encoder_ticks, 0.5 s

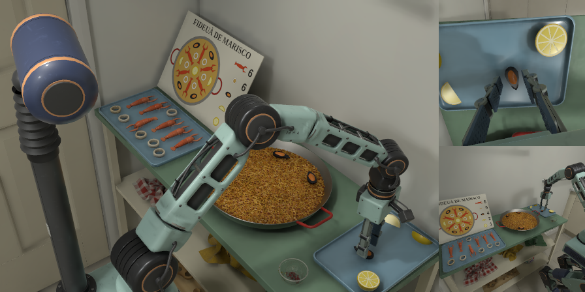R joints 1 41 -22 83 17 60 51, 581 -146 828, 0 0 -100, -98 -22 -1, 42. Torso joints 230. Base. Camera -303 -703 1898, 47 63 -61, 80 -60 0
2057,2513,1801,2987,2238,2726,2633,42,230,0,0,2048

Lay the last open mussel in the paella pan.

2059,2538,1805,2995,2248,2695,2639,42,230,0,0,2048
